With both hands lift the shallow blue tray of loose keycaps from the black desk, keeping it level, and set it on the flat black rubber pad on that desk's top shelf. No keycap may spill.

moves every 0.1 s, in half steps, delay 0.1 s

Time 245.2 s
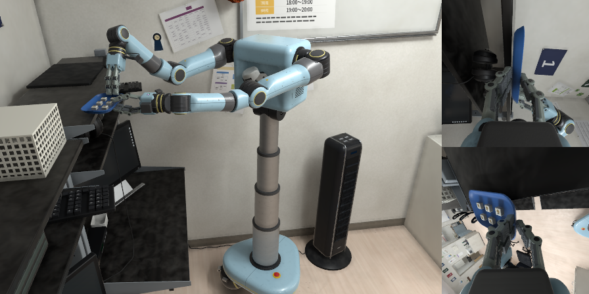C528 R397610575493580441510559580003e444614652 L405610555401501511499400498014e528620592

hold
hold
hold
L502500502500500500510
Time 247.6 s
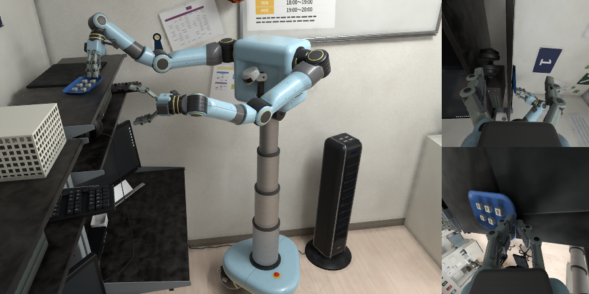C528 R363607626490585449518552583003e426607680 L419611552401500510500400498104e534640594

R475502548494506503500
R467502564496506501500
R459500577498508500500
R458500581498510500500
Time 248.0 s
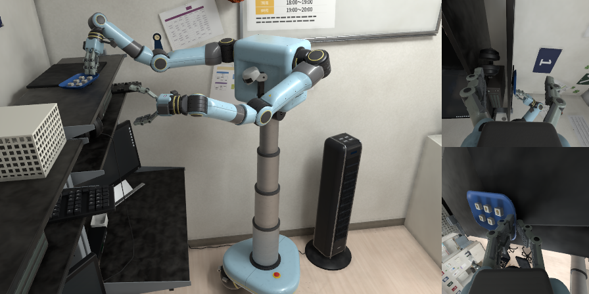C528 R357607636487583446520555581003e423609688 L419611552401500510500400498104e534640594

R461500579498510500500
R463498576500510500500
R466498570500508500500
R472498559500508500500
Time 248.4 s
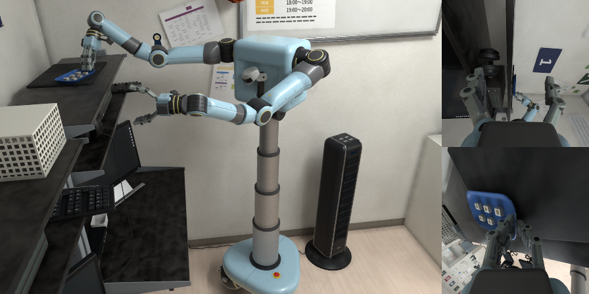C528 R347608655483583446526556578003e421606698 L419611552401500510500400498104e534640594

R480500543500506502500
R486500530500504502500
R493500519500504502500
R496500511
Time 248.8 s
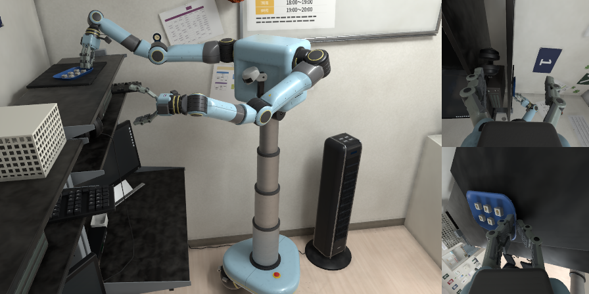C528 R343608663481582447529557577003e420603703 L419611552401500510500400498104e534640594

R499500504
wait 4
R502498502
R504498501 L504500501
hold
